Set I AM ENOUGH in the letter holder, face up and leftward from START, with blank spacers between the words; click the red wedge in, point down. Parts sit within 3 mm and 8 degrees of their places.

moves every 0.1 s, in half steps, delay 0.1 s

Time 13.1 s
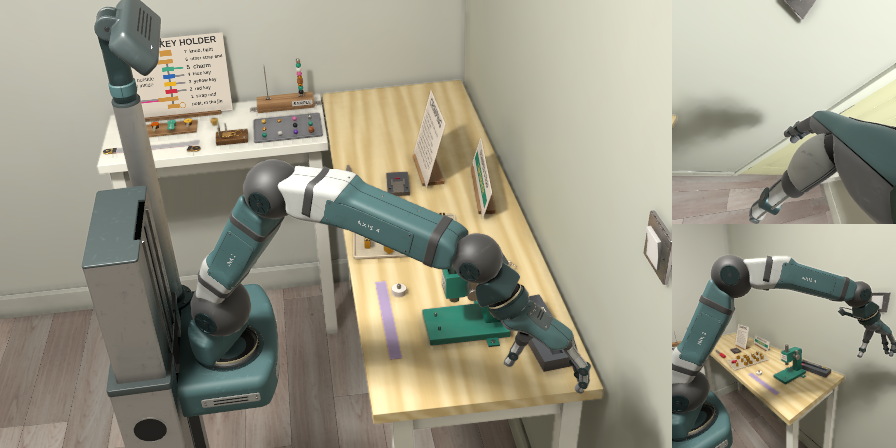C536 R570764503500600501588500453096t515488623i521606624m504606625e464701552

hold
R500498500
R500492500e500492500
R500484500e500484500
R500476500e500474500
R500470500e500468500
R500462500e500462500
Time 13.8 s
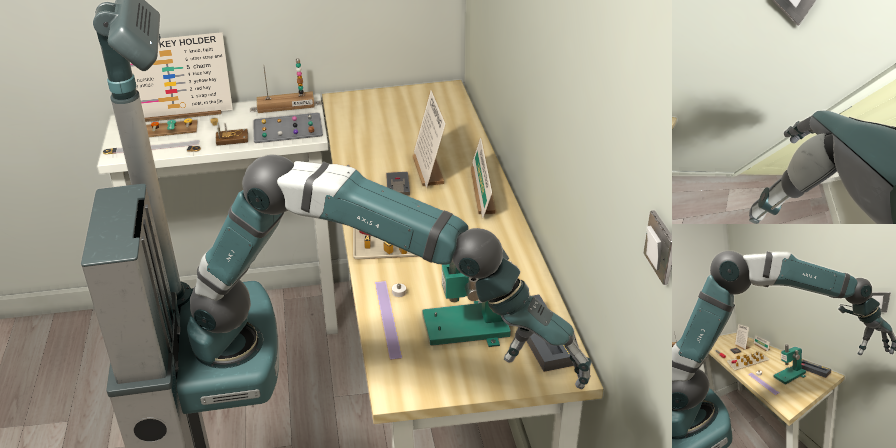C536 R570760503500600501588500453096t515488623i521606624m504606625e464696552

R500456500e500460500
R500448500e500458500
R500450500e500458500
R500454500e500458500
R500458500e500458500
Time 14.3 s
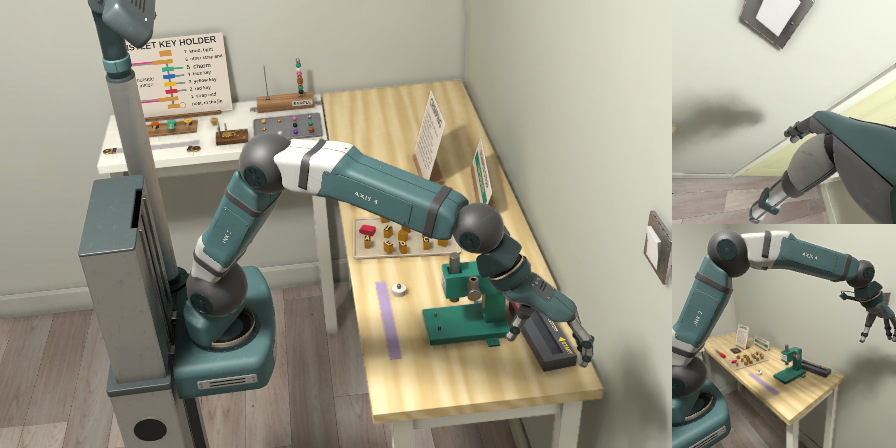C536 R570748503500600501588500453096t515488623i521606624m504606625e464686552

R500460500e500458500
R500460500e500458500
R500460500e500458500
R500458500e500458500
R500460500e500458500
